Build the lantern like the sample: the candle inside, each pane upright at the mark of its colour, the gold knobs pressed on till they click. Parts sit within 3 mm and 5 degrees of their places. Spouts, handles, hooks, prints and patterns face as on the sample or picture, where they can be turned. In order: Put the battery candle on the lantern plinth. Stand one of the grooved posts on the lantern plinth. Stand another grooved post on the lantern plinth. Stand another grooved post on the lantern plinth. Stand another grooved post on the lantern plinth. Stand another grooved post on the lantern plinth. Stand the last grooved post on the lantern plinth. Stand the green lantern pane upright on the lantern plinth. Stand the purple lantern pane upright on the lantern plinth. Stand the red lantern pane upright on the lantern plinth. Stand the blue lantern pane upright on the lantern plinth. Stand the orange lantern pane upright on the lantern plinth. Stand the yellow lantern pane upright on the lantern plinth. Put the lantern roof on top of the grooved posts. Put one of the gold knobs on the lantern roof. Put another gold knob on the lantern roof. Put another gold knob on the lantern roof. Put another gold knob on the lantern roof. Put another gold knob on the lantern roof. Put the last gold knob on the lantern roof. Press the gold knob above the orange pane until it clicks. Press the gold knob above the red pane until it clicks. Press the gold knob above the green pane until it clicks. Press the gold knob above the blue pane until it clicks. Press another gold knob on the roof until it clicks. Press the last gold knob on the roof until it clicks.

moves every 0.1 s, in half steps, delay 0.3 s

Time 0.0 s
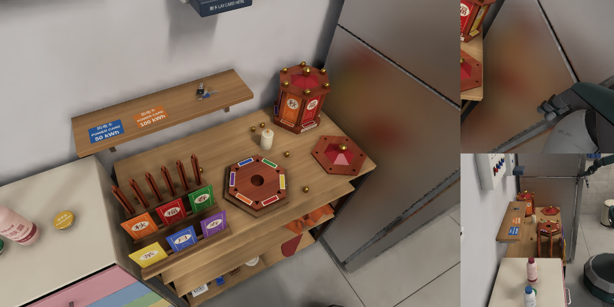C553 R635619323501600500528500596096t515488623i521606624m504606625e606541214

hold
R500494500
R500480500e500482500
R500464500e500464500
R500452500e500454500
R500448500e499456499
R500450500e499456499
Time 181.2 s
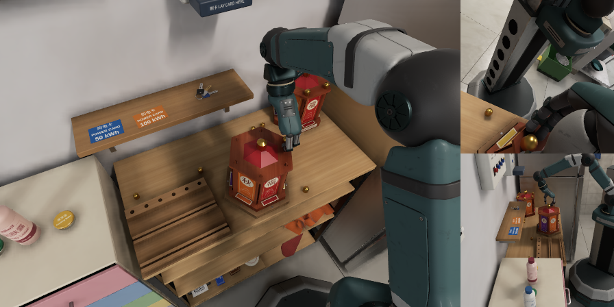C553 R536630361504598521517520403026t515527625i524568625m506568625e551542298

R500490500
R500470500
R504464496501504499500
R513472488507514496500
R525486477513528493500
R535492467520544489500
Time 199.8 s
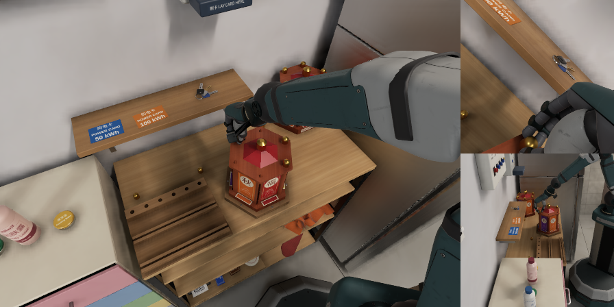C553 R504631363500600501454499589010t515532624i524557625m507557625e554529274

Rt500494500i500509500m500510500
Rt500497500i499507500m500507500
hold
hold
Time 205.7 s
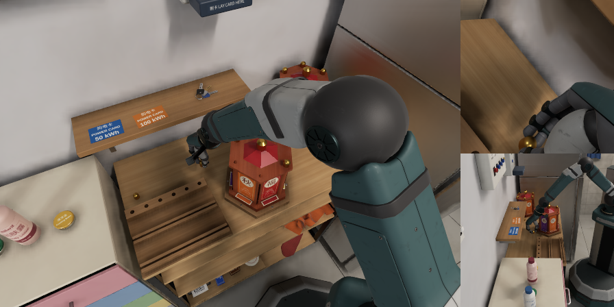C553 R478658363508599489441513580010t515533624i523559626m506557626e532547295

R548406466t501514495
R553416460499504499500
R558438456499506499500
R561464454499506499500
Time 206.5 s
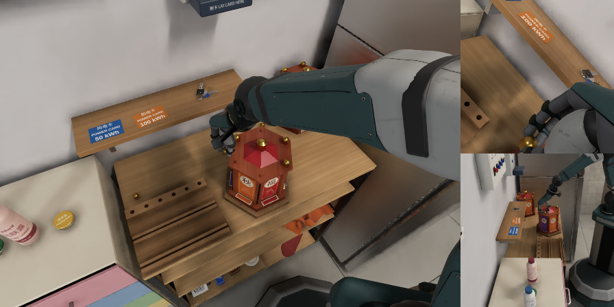C553 R498627348507599489446513583010t515533624i524559625m506557625e554528269

hold
hold
R501502501
R501506501
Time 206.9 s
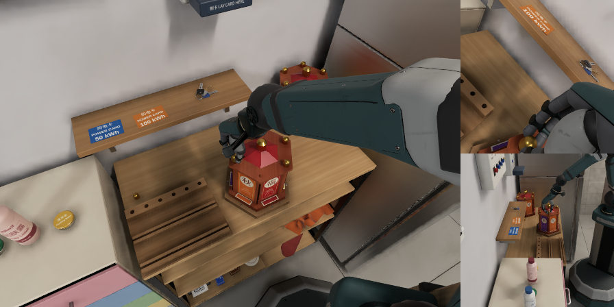C553 R502627344507599488447514584009t515533624i524559625m506557625e557526264

R503510503501500501500
R503512503
R501512501501500501500
R500512500
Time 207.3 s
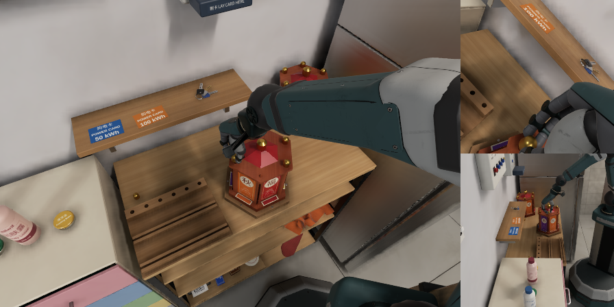C553 R502628345507599488447514584009t515533624i524559625m506557625e557526264

R500510500
R500506500
hold
hold
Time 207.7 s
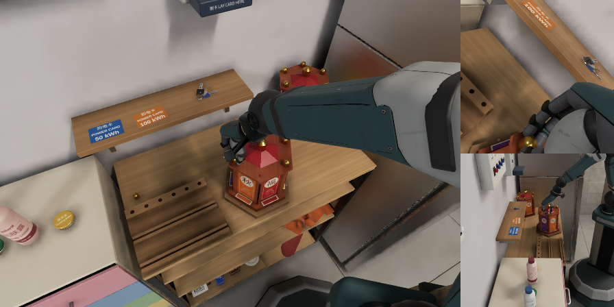C553 R503631345507599489447513584009t515533624i524559625m506557625e557527265

Rt500507498i499496499m500496499
Rt500501500i500500501m500500501
Rt500498500i500502500m500502500
Rt500496500i500504500m500504500
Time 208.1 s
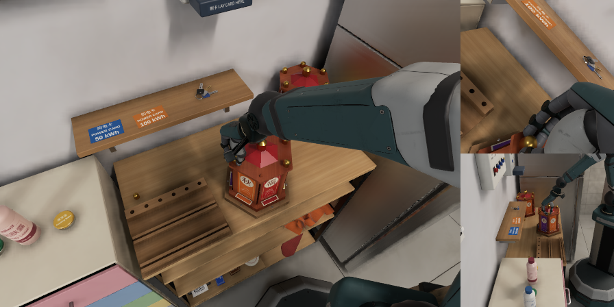C553 R503631345507599489447513584009t515533624i524559625m506557625e556527266

Rt500494500i500507499m500509499
Ri500506500m500509500
Rt500498500i500505500m501506500
Rm501502500
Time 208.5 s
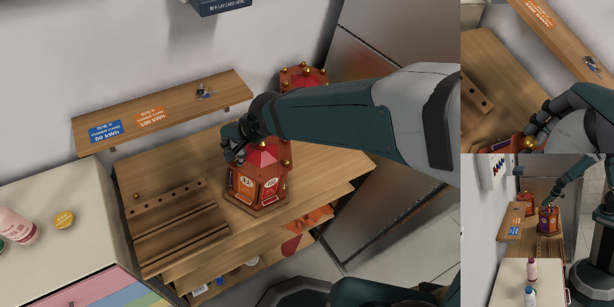C553 R503631345507599489447513584016t515530624i524562625m506560625e556527266

hold
hold
R500490500i500501501
R500472500
R504460504500502500500
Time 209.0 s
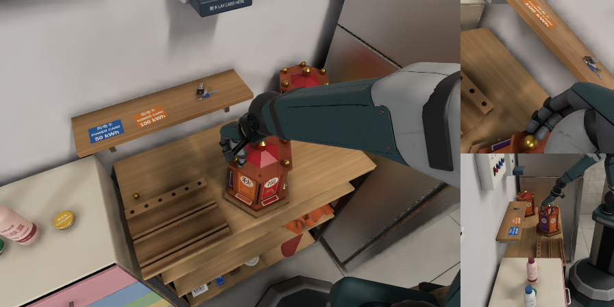C553 R503631345507599489447513584026t515526624i524567625m507567625e556527266

R511460512500504500500i500499499
R526462528500508500500
R544458549501514501500i500499500
R557464570503520500500
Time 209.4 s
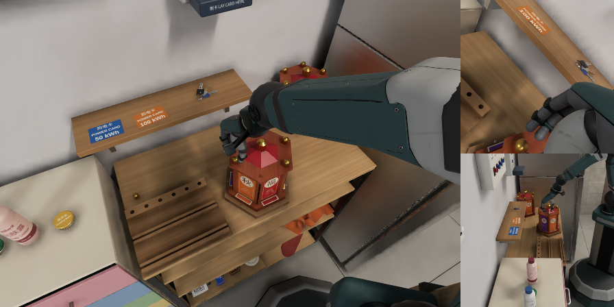C553 R503625346507599489448513585026t515526624i524568626m507567625e558526264

R564480585504522502500
R562502595504522502500
R557524598504518502500
R550542596506516500500
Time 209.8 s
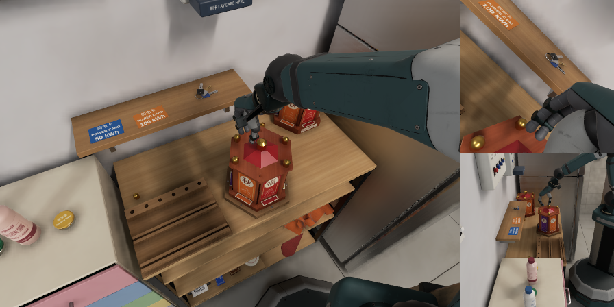C553 R512618357505599490458511590025t515526624i524567625m507567625e560526264

R541558593507514502500
R534568589507512502500
R529574586507510502500
R523580583506508500500
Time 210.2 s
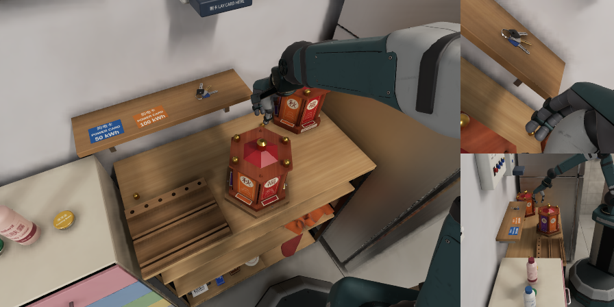C553 R522623376502600492470508595025t515526624i524567625m507567625e558529276

R518586577506506500500
R513590575507504502500
R508590572507504502500
R504590568506504500500
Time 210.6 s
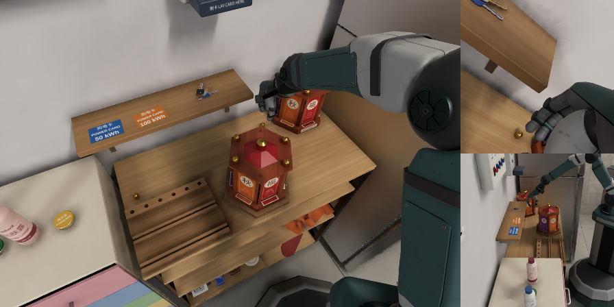C553 R527639394501600495476505597025t515526624i524567625m507567625e556538293

R502590564506502500500
R501580554
R498564538504502502500
R497540523
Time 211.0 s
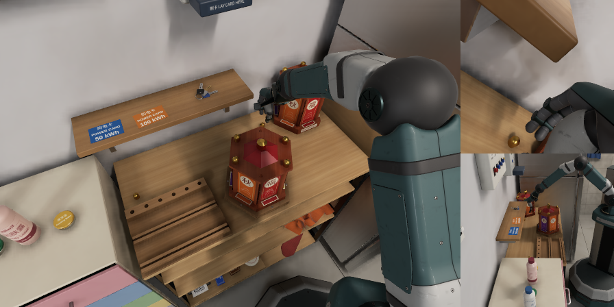C553 R529657408500600498479502598025t515526624i524567625m507567625e554551309

R498518510
hold
hold
hold
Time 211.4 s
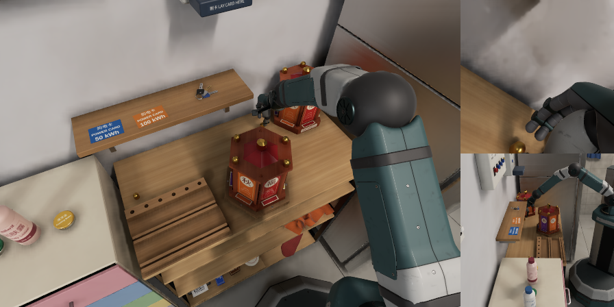C553 R529668416500600500480500598025t515526624i524567625m507567625e553563318

R499514501
R499530501
R499536501
R500530500
R500518497
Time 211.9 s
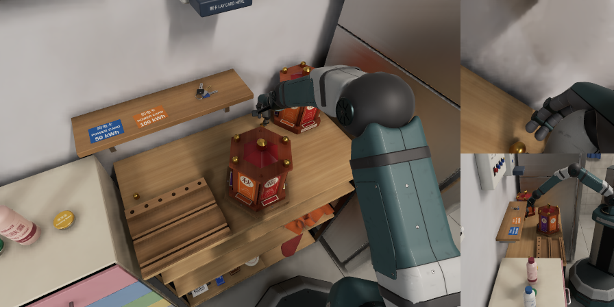C553 R529669416500600500480500598025t515526624i524567625m507567625e553564319

hold
R500500500
hold
Rt500504500i500495500m500496500
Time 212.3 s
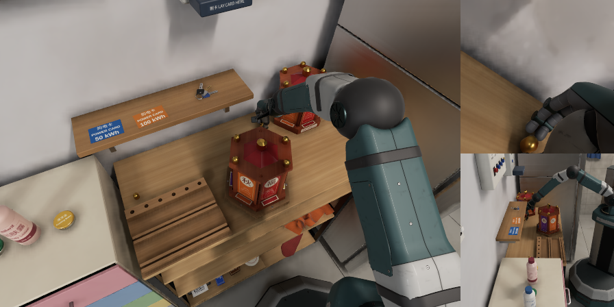C553 R529675416500600500480500598025t515526624i524567625m507567625e552567321

hold
Ri500494500m500496500
Rt500503500i500494500m500495500
Rt500503501i500494500
Rt500503500i500494499m500495500
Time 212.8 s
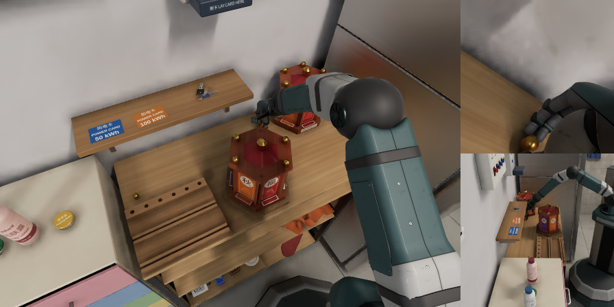C553 R529676416500600500480500598019t515529624i524563626m507564625e552567321

Rt500499500i500499499m500495500
Rt501504499i499497499m500499499
Rt501511497i499495499m499498498
Rt501515496i499494498m499497498
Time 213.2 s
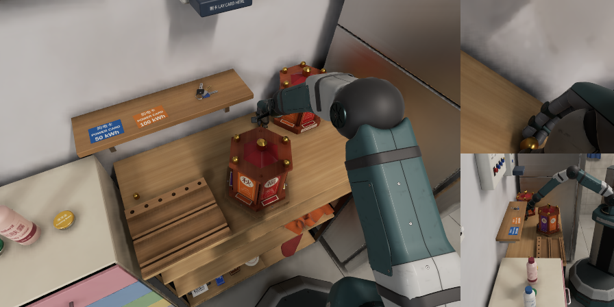C553 R529675416500600500480500598012t515531625i524557626m507560625e552567321

Rt501512496
Rt501511497m500495498
Rt501510497
hold
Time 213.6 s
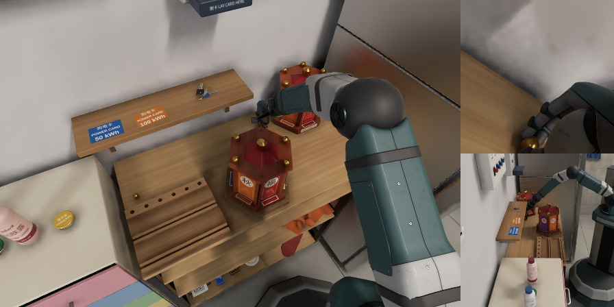C553 R529676416500600500480500598010t515533624i524556626m506559625e552567321

hold
R500476497
R500448492
R501422477500498500500
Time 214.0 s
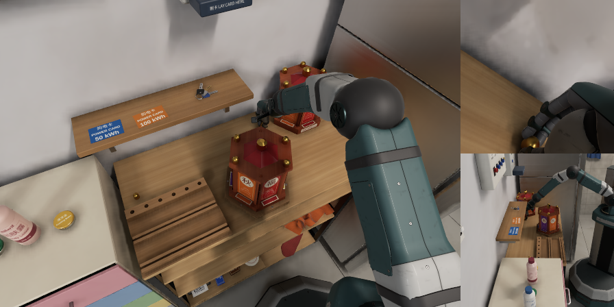C553 R529676416500600500480500598009t515533624i524556625m506559625e552567321

R501410463
R501404455t501511497i498494498
R501404449t501513496i498493498m500494497
R500406442499498499500t501514496m500493497
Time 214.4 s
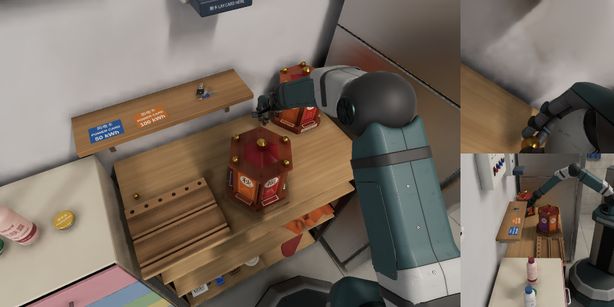C553 R529666414500600501480499598009t515533624i524556625m506559625e553561317

R499408441499496499500t502515495i498492497
R496412438
R492416433497496500500
R485428426499494499500
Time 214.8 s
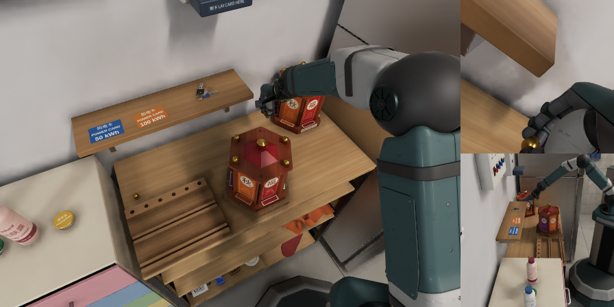C553 R529647404500600501479499598009t515533624i524556625m506559625e555546304

R480444420500492500500
R473468419500490500500
R467490421497490500500
R469510438497490500500
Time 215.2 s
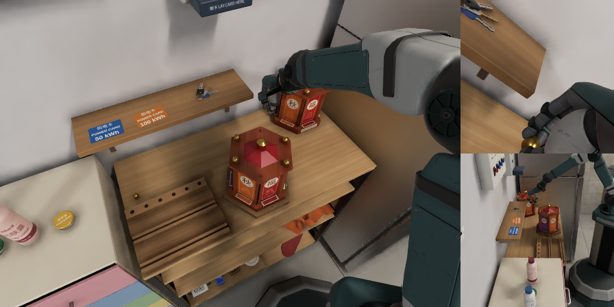C553 R527629390500600501475499597009t515533624i524556625m506559625e557534287

R476516457
R486512477499496501500
hold
hold
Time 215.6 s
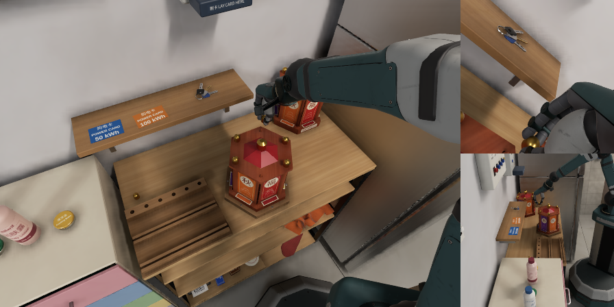C553 R522626374500600501469499595009t515534624i524556625m506559625e558529275

hold
R500502500
R500506500
R500510500500498500500
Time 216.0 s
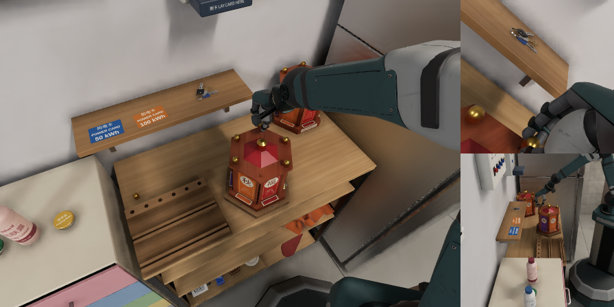C553 R520628371500600500467500594009t515534624i524556625m506559625e558529274

R500512500
R501512499
R501512499500500500500
R500510500
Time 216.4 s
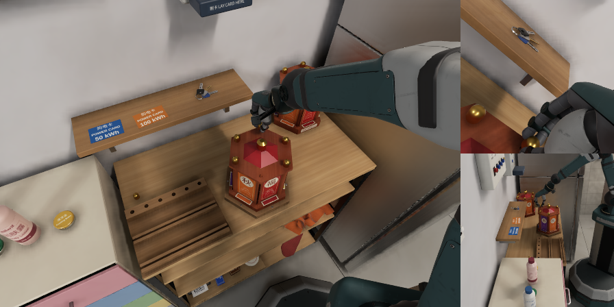C553 R520629371500600500467500594009t515534624i524556625m506559625e558529275

R500508500
hold
hold
Rt501512497i499493498
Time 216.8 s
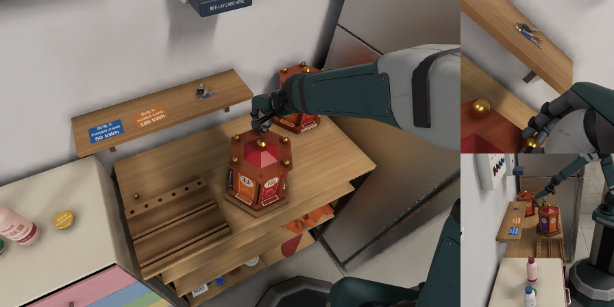C553 R520631371500600500467500594009t515534624i524556625m506559625e558529276

Rt500507498i499496498m500496498
Rt500503499i499498499m500498499
Rt500499500i500501500m500501500
Rt500498500i500503500m500503500
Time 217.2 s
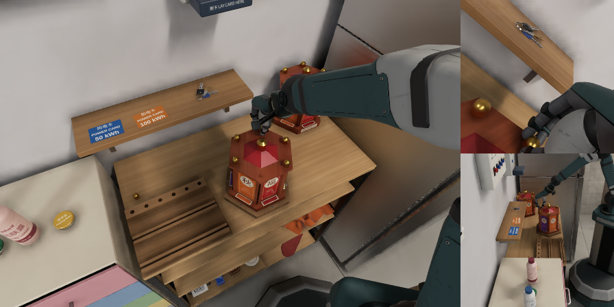C553 R520631371500600500467500594009t515534624i524556625m506559625e558529276

Rt500496500i500505500m500505500
Rt501493500i500511500m500507500
Ri500509500
Rt501494500i500505500
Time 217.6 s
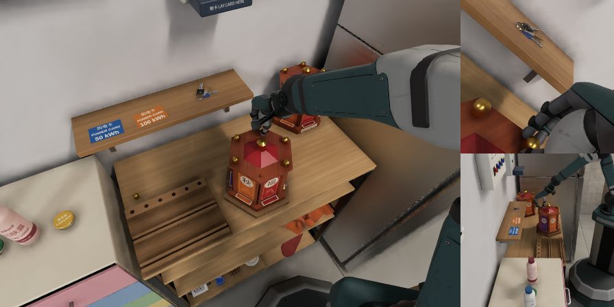C553 R520632371500600500467500594013t514531624i524557625m506561625e557529276

Rt500498500
hold
R500498500
R500482500
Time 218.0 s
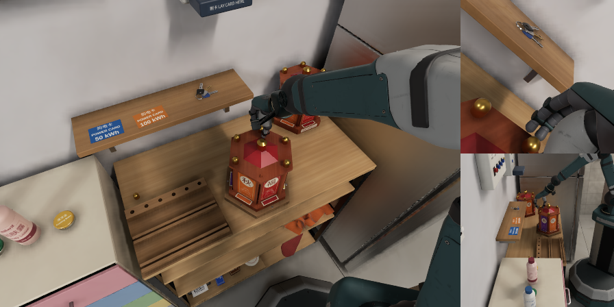C553 R520632371500600500467500594027t515525624i524567625m507567625e557529276

R497464500
R487462495500498500500t500502500
R475472488500494500500
R448480477500488500500
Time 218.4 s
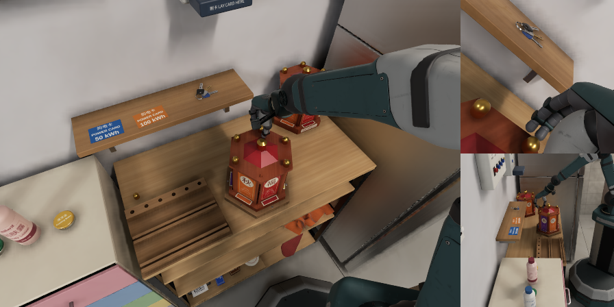C553 R520630371500600500467500594028t515524624i524567625m507568625e558529275

R425482467500482500500
R406490459499478499500
R396502457497476500500
R394516457497476500500
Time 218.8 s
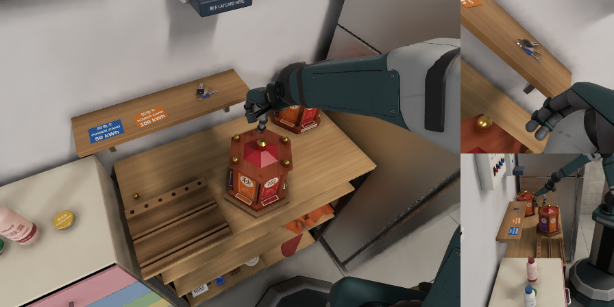C553 R515624369500600500462500593026t515526624i524567625m507568625e558528272

R394528457497478500500
R396540460497478500500
R396548463497480500500
R399556466497480500500
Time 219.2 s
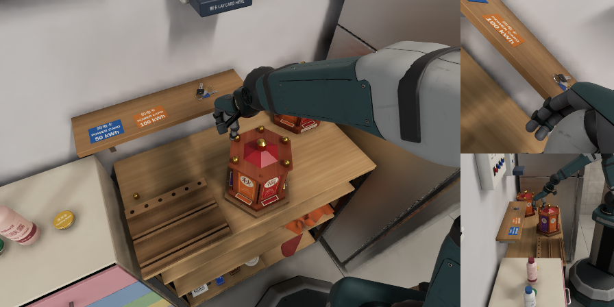C553 R495624361501600499448501585026t515526624i524567625m507568625e553529272

R402560469499482499500
R403562470499482499500
R406564473500484500500
R407566475499486501500
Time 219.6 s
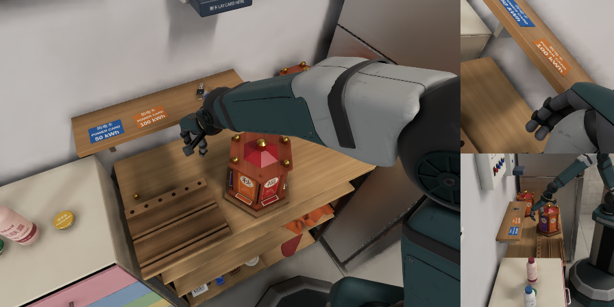C553 R475633353503600498436503576026t515526624i524567625m507568625e543533277

R407566475497486500500
R407568478499486499500
R409568479500486500500
R410564481500488500500
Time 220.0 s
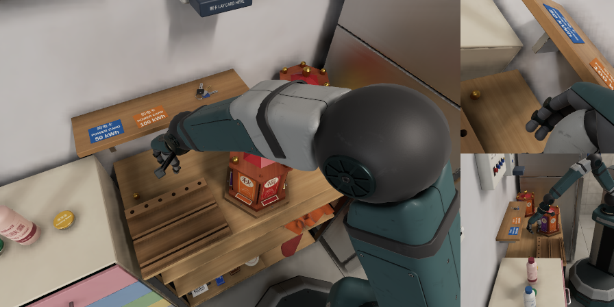C553 R456647348504600497427505568026t515526624i524567625m507568625e530541284

R414560479500490500500
R430550484500492500500
R449536490500494500500
R473518495
